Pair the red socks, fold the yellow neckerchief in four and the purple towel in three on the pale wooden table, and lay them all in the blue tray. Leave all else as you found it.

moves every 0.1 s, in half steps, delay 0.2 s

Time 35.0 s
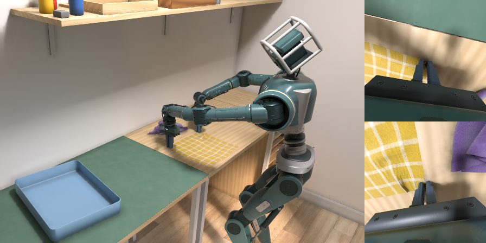C525 R539738728505600496422506562002e603657756 L498738677505600496422506562007e533662617

R507482496504500503500 L505482493502500504500
R512460492505500506500 L512462488504500507500
R514454488505500506500 L512454488506500508500
R512464492505500506500 L510462493505500506500
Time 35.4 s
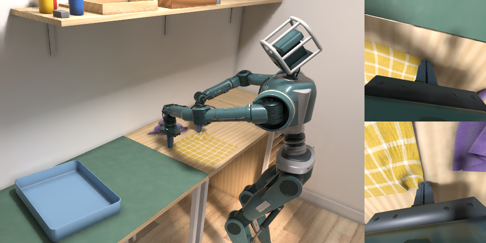C525 R540737728504600497422505562001e604656757 L499737676504600497422506562002e532661615

R505482496 L505480497
R502494499 L502494499
hold
hold
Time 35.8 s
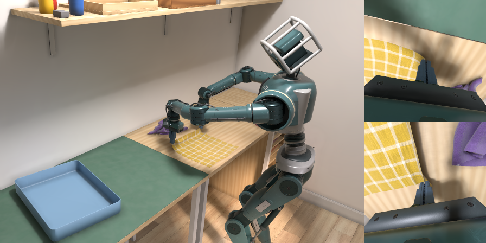C525 R542729726500600500422500562001e606652760 L501729674500600500422500562002e529656606

hold
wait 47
R492518506
R484534512
R484536512
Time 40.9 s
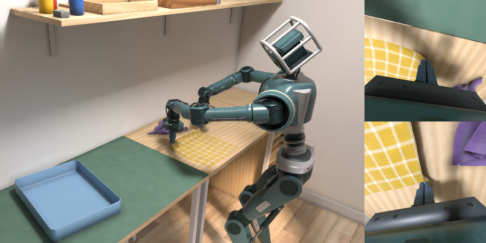C525 R543729726500600500422500562001e606652760 L501729674500600500422500562002e529656606

R487528511500500500535
R489514510
R487500511
R487490509
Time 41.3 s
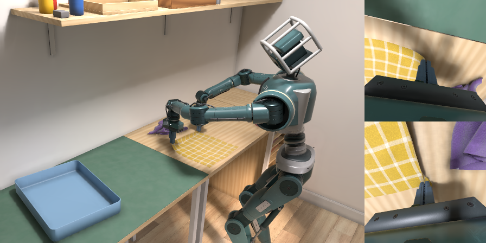C525 R539736728500600500422500562003e604656757 L501729674500600500422500562002e529656606

R490482507499500498500
R494464505496500497500
R499448503495500494500
R500446500495500494500
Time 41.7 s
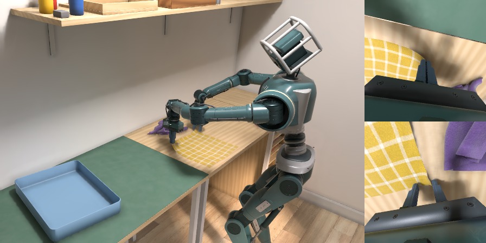C525 R537734730501600500422501562036e603655757 L501729674500600500422500562002e529656606

R500456500496500495500
R500476500498500496500
R500492500
hold
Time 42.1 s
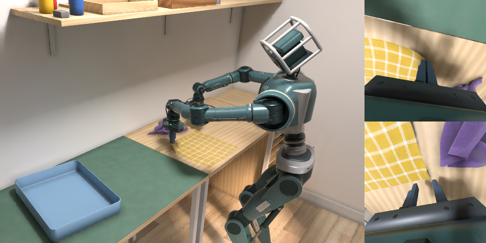C525 R537724731505600496422506562036e603651758 L501729674500600500422500562002e529656606

hold
R496524493499500498500e491506491
R495546485
R496546487497498499500
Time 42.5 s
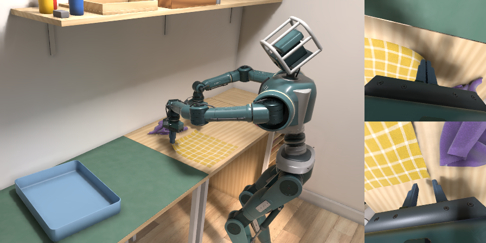C525 R537723731505600496422507562036e603650757 L501729674500600500422500562002e529656606

R497538495
R500532500500500500500
R500532500
R500530500
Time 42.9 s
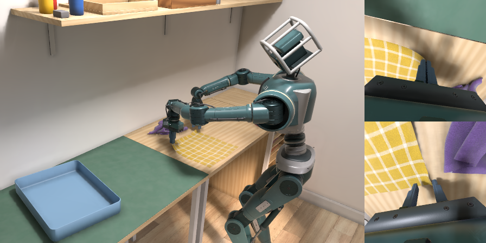C525 R536732728507600494421509561036e601654754 L501729674500600500422500562002e529656606

R500526500
R506516495
R513510489500500500465
R517510485
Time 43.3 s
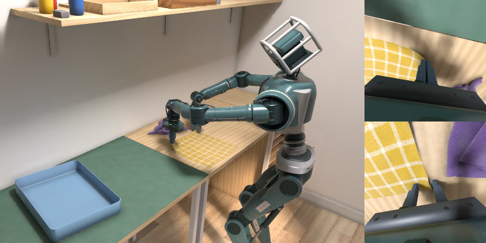C525 R536738728507600495422508561035e600658753 L501729674500600500422500562002e529656606

R521510483
R518508487
R512508492
hold
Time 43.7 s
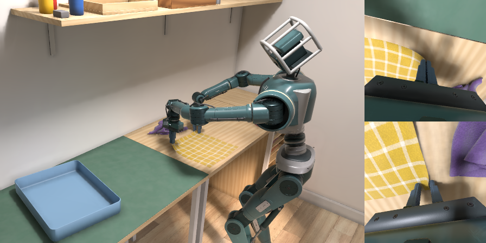C525 R537738727505600496421506562019e601657754 L501729674500600500422500562002e529657607

R507504496
R511484495501500502500
R515462490505500506500
R513454491507500510500
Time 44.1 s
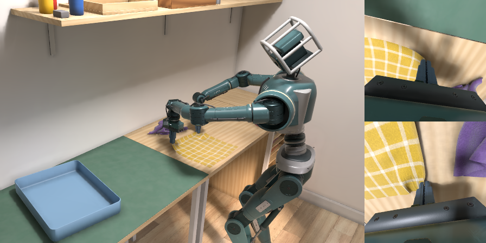C525 R539738726506600495421508561002e601657755 L501729674500600500422500562002e529657606

R510460493506500508500
R506480495
R501494497
hold
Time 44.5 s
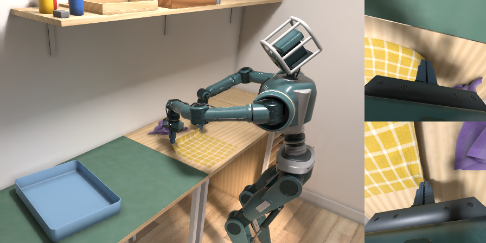C525 R541730724500600499421500562002e605652759 L501729674500600500422500562002e529656606

hold
R500500500
hold
R512488492504500505500 L509486491503500505500
R533464477508500512500 L528464475508500512500
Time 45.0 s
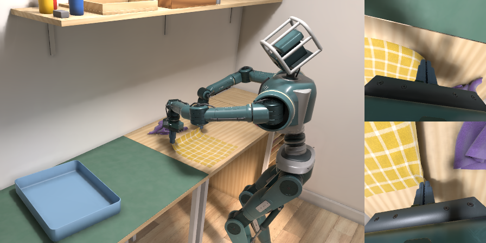C525 R542729724500600500421500562002e605652759 L501729674500600500422500562002e529656606

R550442462512500516500 L548442461513500518500
R560430455515500517500 L558430454517500521500
R567434450516500519500e517456512 L564434449518500522500e506462395
R574448446516500523500e506464504 L570446443519500524500e514470397
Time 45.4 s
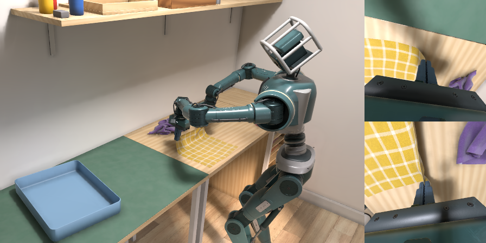C525 R550720718490599507422488561002e609647762 L509720668490599508422487562002e528652594

R579478443518500522500 L575478439519500524500e522492409
R577522444516502519500 L573522440516500523500
R573552444512502516500 L569554441515500522500
R569564446512500516500 L567566445514500520500
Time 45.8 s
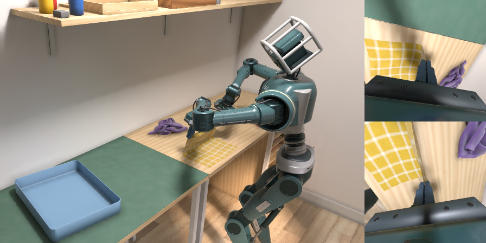C525 R566712706473594520426467558002e610640763 L525711655472593522427464558002e531647571

R564564453512500514500 L561566452511500517500
R552554461508500512500 L550556460509500513500
R539544470505500506500 L538544468507502510500
R530536479504502503500 L527534478
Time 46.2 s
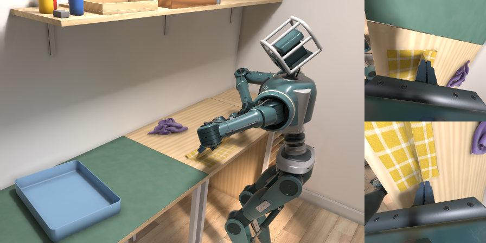C525 R581725695463588528430453554002e599653753 L540725644460586531432450554002e537657558

R523532484501502502500 L521530483501500502500
R520530486 L517528485
R515522490 L514522487
hold
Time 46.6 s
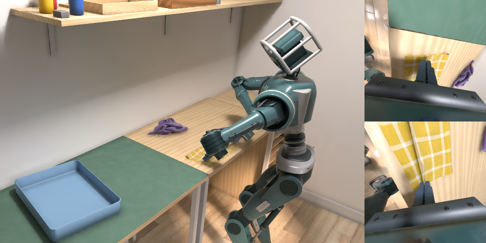C525 R587733690460587530432450554002e595664746 L546732639458584534434446552002e541663554

hold
L498500501
R500500500
hold
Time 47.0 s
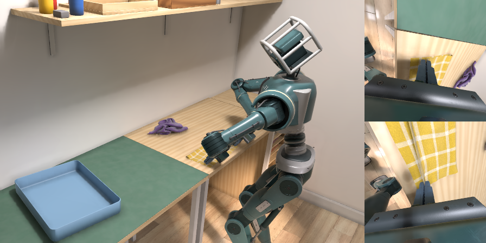C525 R589735689460587529432451554002e595667744 L547734637458584534434446552002e543664553

hold
L499500498
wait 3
R497498504501500502517 L495498503501500502517
R495494504500500500500 L495494503498500501500
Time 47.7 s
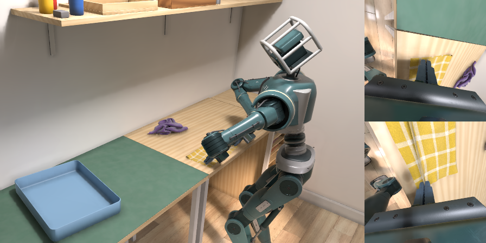C525 R589735689460587530432451554002e595667744 L547734637458584534434446552002e543664553

R510492493493500490500 L510492493490500489500
R525490479486500480500 L527490482485500478500
R534488474481500474500 L534486474480500472500e487468506
R532482475480500472500 L532480475476500469500e484466512
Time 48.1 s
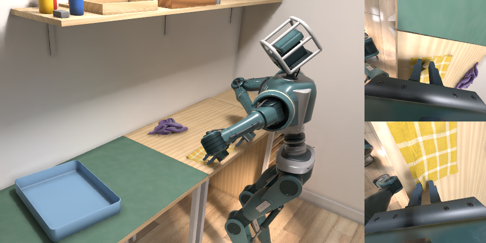C525 R590733688465590527430456556019e596666745 L548733636462588530431452555019e542663553

R520462486476500469500 L522464485472500465500
R505444493474500466500e531446549 L509446496470498461500
R476444487475516472500e519450533 L504442503478484464500
R444454476481536480519 L500452504484464472519
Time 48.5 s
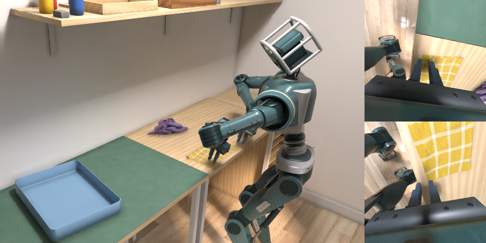C525 R595727684486598511423483561019e600662751 L553727632485598511423481561019e539656556

R423468466490550489500 L497468504492450484500
R410480462498558496500 L495480504496442493500
R407488461503560501500 L494486505499438498500
R407488461503560501500 L494488505499438498500
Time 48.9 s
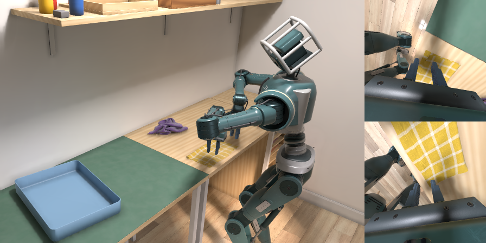C525 R582718678500600500443500582033e599655753 L553718633501600500407501537036e535650560

R407488461501560502500 L494490505501440497500e500492500
R407488461501562502500 L494488505502438499500e501494497
R407488461503562501500 L494486505502438499500e502498499
R405488462503560501500 L494488505501438497500
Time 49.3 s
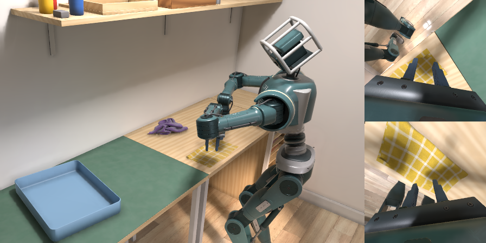C525 R562715669501600502486498599038e589656741 L551715634503600500400503491038e535649561

R407488461503558501500 L494488505502440499500
R410488462503558501500 L494488505502442499500
R422488467503552501500 L495490504501448497500
R434492474501542502500 L495492503499456498500
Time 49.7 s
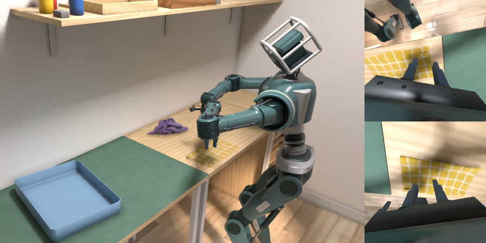C525 R541712660503600503532496595038e581655725 L550712635503600503416504446038e535649560

R450494480501532502500 L496492502500468500500
R464496486501522502500 L497494504500478500500
R479498493501512502500 L499498503500488500500
R493500499501504502500
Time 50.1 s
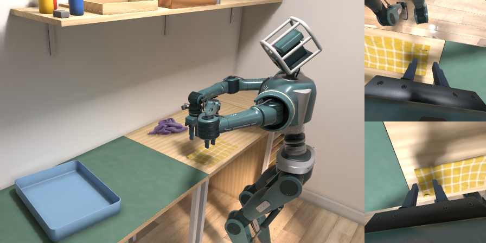C525 R528710654504600504559495581038e577654710 L549710636503600504436505424038e536649559

L500500500
hold
R500502500 L500502500
R498530496500498500500 L496530502500496500500
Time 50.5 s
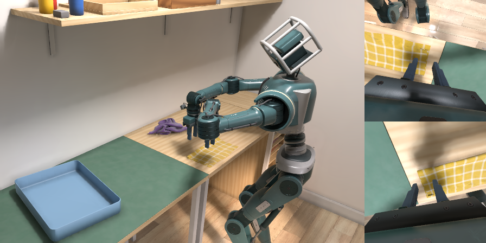C525 R527710654503600504562495578038e576653707 L549710636503600504438505422038e535649560

R496566493500494500500 L492566506500494500500e498524510
R496582491500492500500 L490582507500494500500e498530510
R496578493500494500500 L490578507501494502500e500532513
R497560495 L495560504501494502500
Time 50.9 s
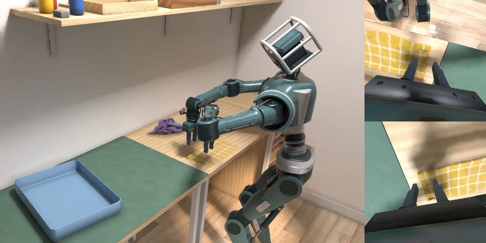C525 R526720653503600504559495580038e577656705 L548719637503600504440505420038e535652561

R498544496501498502500 L497544504
R500534500 L498534501
R500532500 L500532500
R498532501500500500500 L500530500
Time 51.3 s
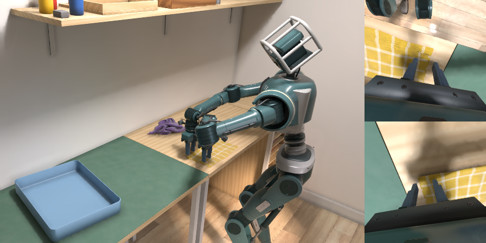C525 R526732652503600504557495582038e578663701 L547732638503600504443505418038e535658563

R500532500 L500530500
R504520503 L502520504
R506510508500500500490 L506508508500500500462
R508510512501500497462 L508508512
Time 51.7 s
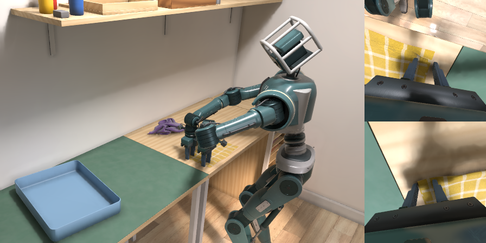C525 R525738652503600504557495582037e579666699 L547738638502600504443505418038e536661564

R512508516 L511508513
R514508520 L510508511
R510508515 L506510508
R507508510 L504510503
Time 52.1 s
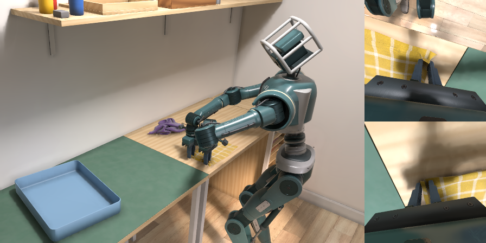C525 R527738654502600504557496582015e579666702 L549738641503600505443506418011e535662566

hold
hold
L503508501
R504490509498500501500 L505490506497500499500
R507466514495500503500 L508468512495500503500
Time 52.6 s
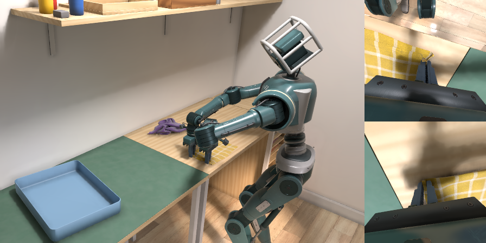C525 R528738655503600504557495582010e579667704 L549738641502600504443505418002e535663568

R507454514493500504500 L509454513494500505500e485478525
R510458511495500503500 L509458509495500503500
R504476505 L504476505
R501492502
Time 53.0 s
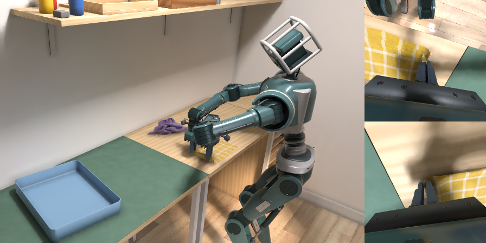C525 R529732657501600501557499582008e579664711 L550732643500600501443501418002e533660571

hold
L500500500
R501498502499500503500 L501498502498500501500
R512480516494500505500 L513480518494500505500
